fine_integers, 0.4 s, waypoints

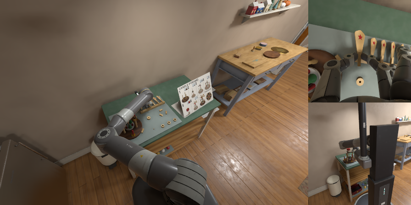R 758 -16 104, 47 9 -88, 29 -95 6, 4, tips 0 -16 176, 30 109 169, 0 12 178, -30 108 170. Base. Camera 15 128 955, 64 -24 -73, -35 -94 0
75846,-1626,10417,-29951,-4742,-7733,415,0,-1582,17554,3034,10930,16858,0,1163,17785,-3034,10775,17039,0,0,0

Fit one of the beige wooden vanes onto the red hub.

73768,1534,16426,-28221,-8604,-7480,0,0,-797,17215,3034,9812,17552,0,-186,17236,-3034,10379,17270,6,0,0
